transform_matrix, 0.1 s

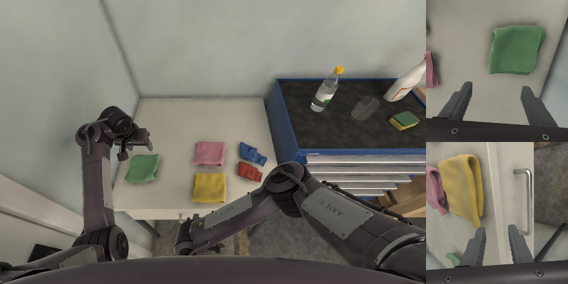R 316 63 867, 67 0 -74, -74 1 -67, 30. L 553 278 1007, 21 0 -98, 1 100 0, 66. Base. Head 0 54. Camera 128 2 1642, 58 0 -82, 0 -100 0
right matrix: -0.009 -0.742 0.670 0.316 -1.000 0.008 -0.005 0.063 -0.002 -0.670 -0.742 0.867; gripper: 0.030
left matrix: -0.978 0.006 0.209 0.553 0.005 1.000 -0.002 0.278 -0.209 -0.001 -0.978 1.007; gripper: 0.066
base: 0.000 0.000 0.000
head: 0.000 0.950

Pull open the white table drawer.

right matrix: -0.009 -0.742 0.670 0.316 -1.000 0.008 -0.005 0.063 -0.002 -0.670 -0.742 0.865
left matrix: -0.978 0.006 0.209 0.553 0.006 1.000 -0.001 0.279 -0.209 0.000 -0.978 1.005
